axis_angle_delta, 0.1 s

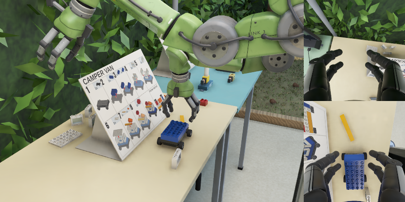R 364 -151 83, 1 -17 -99, -100 -4 0, 73, tips 18 -45 146, 18 44 147, -18 44 147, -18 -45 146. L 580 242 378, 56 6 -82, 10 -100 0, 59, tips 18 38 147, 18 -37 147, -18 -37 147, -18 38 147. Base. Camera -19 909 629, 39 -83 -40, -90 -43 0

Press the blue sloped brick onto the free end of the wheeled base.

right position: 0.1 0.0 0.0; rotation: -0.05 0.98 -0.19 0.1; gripper: 7.3; thumb: 0.0 0.0 0.0; index: 0.0 0.0 0.0; middle: 0.0 0.0 0.0; ring: 0.0 0.0 0.0
left position: 0.0 0.0 0.0; rotation: 0.75 0.67 0.01 0.1; gripper: 6.0; thumb: 0.0 0.0 0.0; index: 0.0 0.0 0.0; middle: 0.0 0.0 0.0; ring: 0.0 0.0 0.0
base: 0.0 0.0 0.0
